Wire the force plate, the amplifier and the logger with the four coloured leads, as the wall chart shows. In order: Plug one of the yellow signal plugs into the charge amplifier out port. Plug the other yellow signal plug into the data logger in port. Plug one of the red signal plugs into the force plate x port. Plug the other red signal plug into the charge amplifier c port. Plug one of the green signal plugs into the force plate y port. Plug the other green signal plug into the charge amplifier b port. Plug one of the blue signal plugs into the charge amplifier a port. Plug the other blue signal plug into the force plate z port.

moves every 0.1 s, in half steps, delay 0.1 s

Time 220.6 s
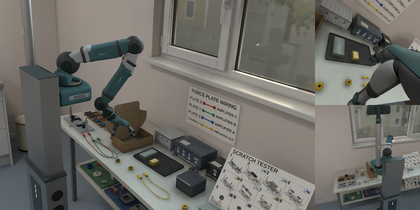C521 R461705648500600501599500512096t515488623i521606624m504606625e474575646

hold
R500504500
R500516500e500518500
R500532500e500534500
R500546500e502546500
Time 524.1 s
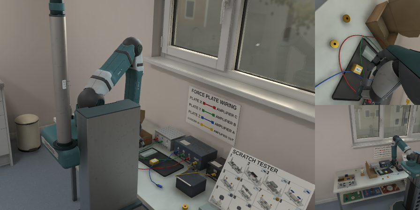C521 R494715638556582486474533591011t518529606i518566608m506544574e477573618

B447500500
B442500500
B440500500
B440500500
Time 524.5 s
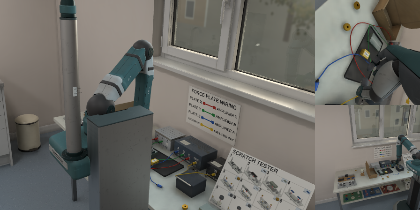C521 R509715619556582487474532591011t518529606i518566608m506544574e492573598

B445500499
B452500499
B463500500
B476500500
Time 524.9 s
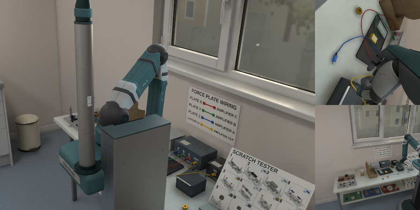C521 R523715600556582487474532591011t518529606i518566608m506544574e505573582

B490500500
hold
hold
hold
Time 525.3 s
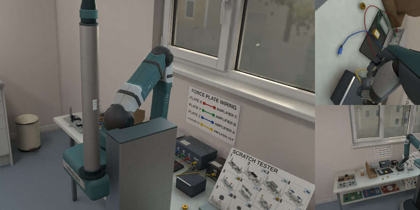C521 R525715597556582487474532591011t518529606i518566608m506544574e507573580

hold
hold
hold
R497502503494494499500
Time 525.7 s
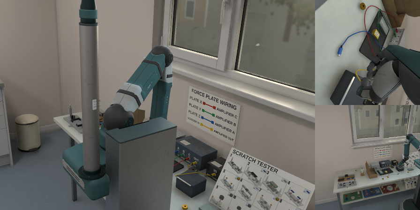C521 R526715597556582487474532591011t518529606i518566608m506544574e507573580

R495504503490488500500
R493506506484482501500
R492508510480478502500
R490510510478474503500
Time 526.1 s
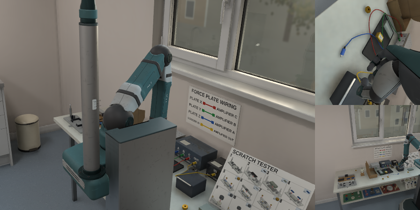C521 R525716598557581485465541584011t518529606i518566608m506544574e505572580

R490510508476472503500
R490510510476470503500
R488510511478470505500
R488510511478470505500
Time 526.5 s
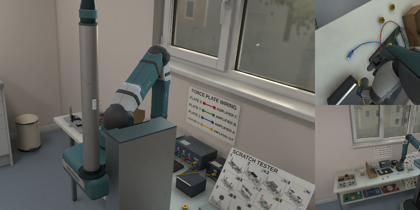C521 R523719600559579484447553566011t518529606i518566608m506544574e503573583

R490510510477470505500
R490510510477472507500
R488510509479472507500
R488510509479470507500
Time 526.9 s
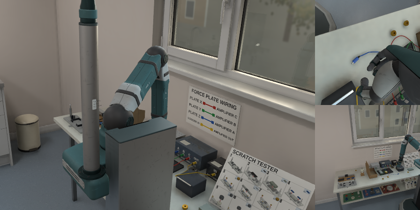C521 R520721602559579484432560543011t518529606i518566608m506544574e501576585

R490510510479470509500
R492510510479470509500
R491510508480470510500
R490510508480470510500
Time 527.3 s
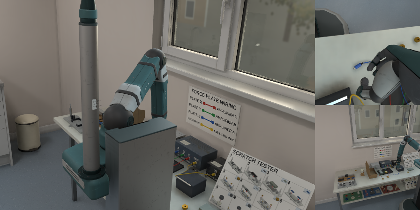C521 R518723604558580485421560516011t518529606i518566608m506544574e500580589

R490510510482470512500
R492510510482472512500
R492510510483472514500
R491512508481470514500
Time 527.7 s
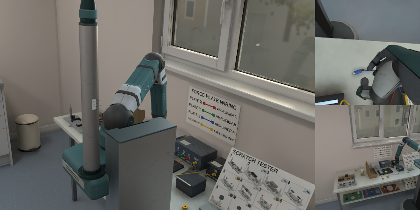C521 R516725606554583486416553489011t518529606i518566608m506544574e499585592

R490512510481472516500
R490512510483472516500
R492514510483472516500
R492516510483472518500
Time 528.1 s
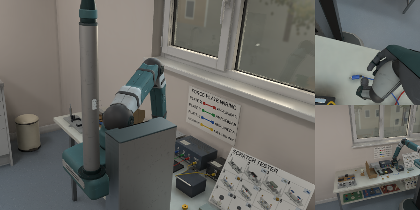C521 R513728609547587486416539463011t518529606i518566608m506544574e498593596

R492516510484474520500
R492518510484474520500
R492522512484476520500
R492526510486478519500
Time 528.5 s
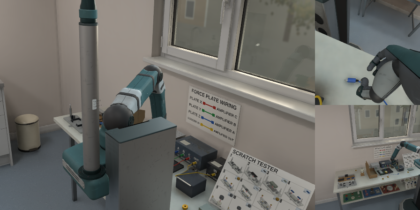C521 R511732611536592483421520442011t518529606i518566608m506544574e498604600

R491530508487480517500
R493536508489484515500
R495540507492488512500
R497536505497494507500
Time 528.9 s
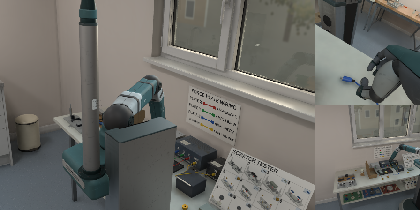C521 R510739612527594478428505431011t518529606i518566608m506544574e497617602

R498530500
R500516498500500500500
R500504500
hold
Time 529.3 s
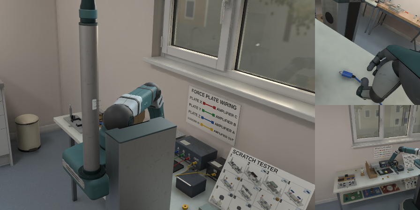C521 R509745612526594477429502429011t518529606i518566608m506544574e497621602

hold
R510510488500504500500
R521518475500508500500
R526522470500510500500
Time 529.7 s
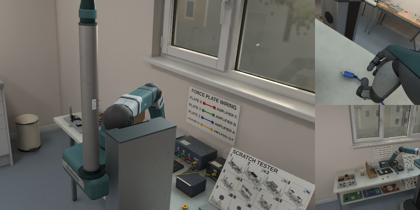C521 R511747610525594477427502431011t518529606i518566608m506544574e500622601

R525524472500510500500
R518528480500508500500
R512530487
R505528493500502500500
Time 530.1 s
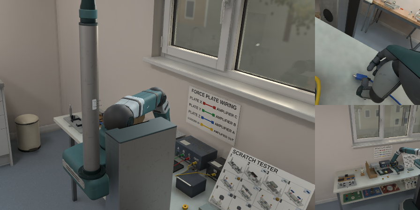C521 R516753605523594475423502436011t518529606i518566608m506544574e504627599

R502524498
R500518500
R498514500
R498508500
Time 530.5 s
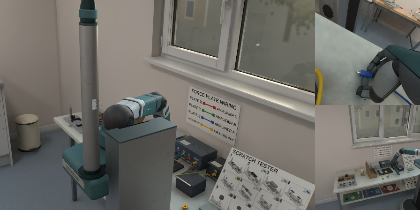C521 R516757605523594475423502436011t518529606i518566607m506544574e505632598

hold
hold
Rt500505500i500496501
hold
Ri500496501
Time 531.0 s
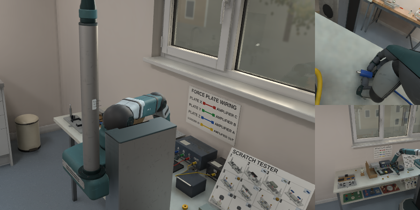C521 R516757604523594475423502436007t518532606i518563607m506544574e505632598

Ri500496501
Ri500496501
Rt499498501i500496501
Rt500500499i500499499m500500499
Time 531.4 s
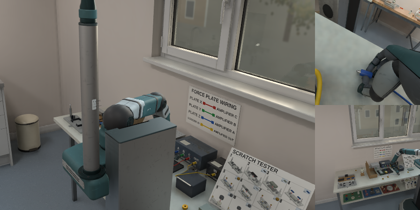C521 R516757604523594475423502436004t518533606i518560607m506544574e505632598

Rt500504498i500497498m500500497
Rt501507496i501494497
Ri501495498m500500497
Rt500507497i501494498m500500497
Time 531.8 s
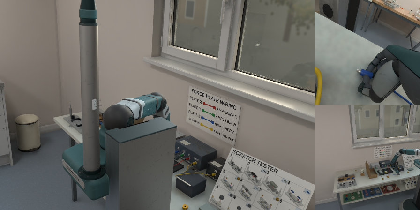C521 R516757605523594475423502436002t518534605i519559606m506544571e505632598

Rm500500497
Rm500500497
Rt500507497i501493498m500500497
hold
